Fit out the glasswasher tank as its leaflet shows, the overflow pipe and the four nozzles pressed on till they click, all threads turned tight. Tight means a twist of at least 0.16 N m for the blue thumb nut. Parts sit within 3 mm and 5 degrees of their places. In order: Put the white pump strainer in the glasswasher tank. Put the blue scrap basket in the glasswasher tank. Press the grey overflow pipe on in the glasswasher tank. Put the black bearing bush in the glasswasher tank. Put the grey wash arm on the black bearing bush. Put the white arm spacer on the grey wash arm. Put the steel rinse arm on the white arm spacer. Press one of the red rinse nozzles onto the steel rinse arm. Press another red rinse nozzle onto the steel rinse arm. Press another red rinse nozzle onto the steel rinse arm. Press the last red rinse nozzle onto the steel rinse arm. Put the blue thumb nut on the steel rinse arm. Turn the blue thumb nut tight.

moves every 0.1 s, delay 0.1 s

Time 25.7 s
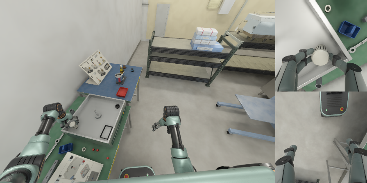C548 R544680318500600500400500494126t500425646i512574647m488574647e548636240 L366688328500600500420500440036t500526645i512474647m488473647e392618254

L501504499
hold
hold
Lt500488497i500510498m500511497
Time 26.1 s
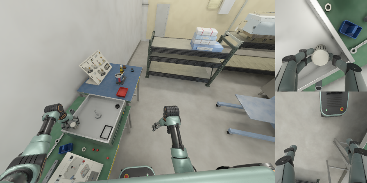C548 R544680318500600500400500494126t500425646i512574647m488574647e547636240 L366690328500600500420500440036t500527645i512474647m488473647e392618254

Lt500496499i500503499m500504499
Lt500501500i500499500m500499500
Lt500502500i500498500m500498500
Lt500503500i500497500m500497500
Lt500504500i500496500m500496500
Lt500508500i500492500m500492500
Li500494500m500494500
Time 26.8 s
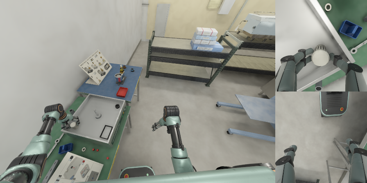C548 R544680318500600500400500494126t500425646i512574647m488574647e548636240 L366690328500600500420500440043t500530645i512471647m488470647e392618254

Lm500496500
Lm500499500
hold
hold
L501485499
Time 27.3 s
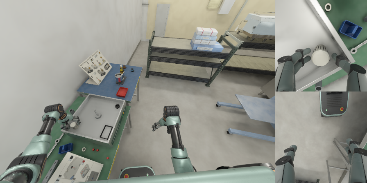C548 R544680318500600500400500494126t500425646i512574647m488574647e548636240 L366690328500600500420500440055t500537645i512465647m488465647e392618254

L499472496501501500500
L492470481501505499500
L486475464500509498500
L482484455499511498500
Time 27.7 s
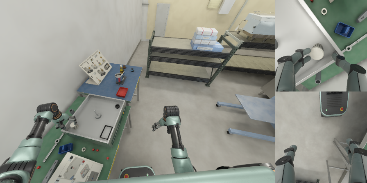C548 R544680317500600500400500494126t500425646i512574647m488574647e547636239 L362679320501600501416501446055t500537645i512465647m488465647e383614243

L480494453498510499500
L481506454498510499500
L484517458499510499500
L488531467500509500500
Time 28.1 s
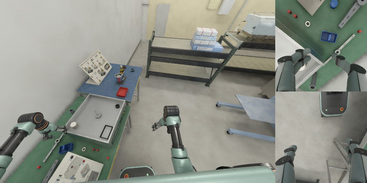C548 R545680318500600500400500494126t500425646i512574647m488574647e548636240 L355680304502600498409501458055t500537645i512465647m488465647e374606231

L491541475501508501500
L495541484501506501500
L497538489501505501500
L500529494501504501500
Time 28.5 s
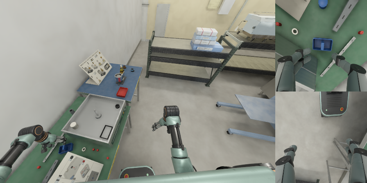C548 R545680318500600500400500494126t500425646i512574647m488574647e548636240 L351699294502600499405501469055t500537645i512465647m488465647e377610226

L501520496501502502500
L501509498
hold
hold
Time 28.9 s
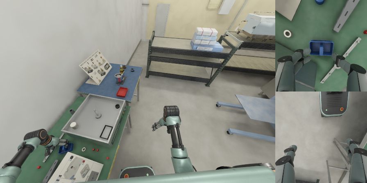C548 R545680318500600500400500494126t500425646i512574647m488574647e548636240 L351705293500600500404500471055t500537645i512465647m488465647e380613227

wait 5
L501498499
hold
hold
hold
L501506500t500492500i500508500m500508500
L501514500t500488500i500512500m500512500
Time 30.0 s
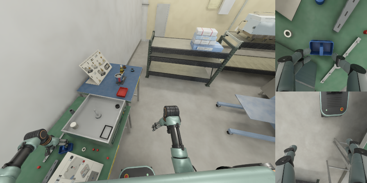C548 R545680318500600500400500494126t500425646i512574647m488574647e548636240 L351706293500600500404500470053t500536645i512466647m488466647e381614228

L501518500t500488500i500512500m500512500
L500518500500499500500t500492500i500507500
L500514500t500493499i500505499m500506499
L501509499t500498500i500503500m500503500
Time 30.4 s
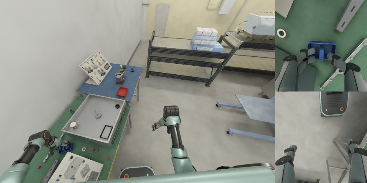C548 R545680318500600500400500494126t500425646i512574647m488574647e548636240 L351714294501600500405500470029t500523645i512477646m488477647e385617233

L501503499t500494499i500505499m500505499
Lt500485495i500512497m500512497
Lt500498500i500502500m500502500
Lt500493498i500506499m500506499
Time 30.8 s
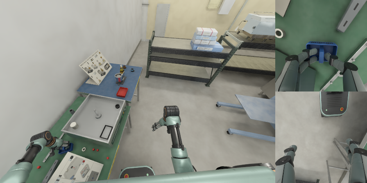C548 R545680318500600500400500494126t500425646i512574647m488574647e548636240 L351715294500600500405500470011t500513643i512485645m488485645e386618233

Lt500506503i500498502m500499502
Li500502501m500502501
Li500502501m500502501
Li500504501m500504501
Li500504500m500505500
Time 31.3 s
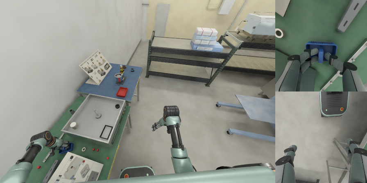C548 R545680318500600500400500494126t500425646i512574647m488574647e548636240 L351715294500600500405500470016t500519645i512486646m488486647e386618233

Li500505500m500505500
Li500506500m500506500
Li500505500m500506500
Li500505500m500505500
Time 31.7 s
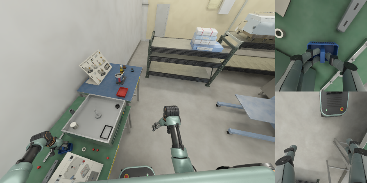C548 R545680318500600500400500494126t500425646i512574647m488574647e548636240 L351715294500600500405500470011t500519646i512491647m488491647e386618233

Lt500494498i500503498m500503498
Lt500488495i500506496m500506496
Lt500482492i500510494m500510494
Lt500484494
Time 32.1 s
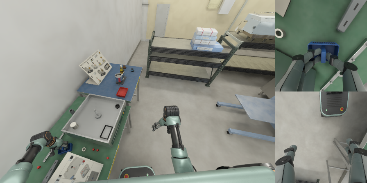C548 R545680318500600500400500494126t500425646i512574647m488574647e548636240 L351715294500600500405500470008t500518645i512493646m488493646e386618233

Lm500511495
hold
hold
L502486499500499500500
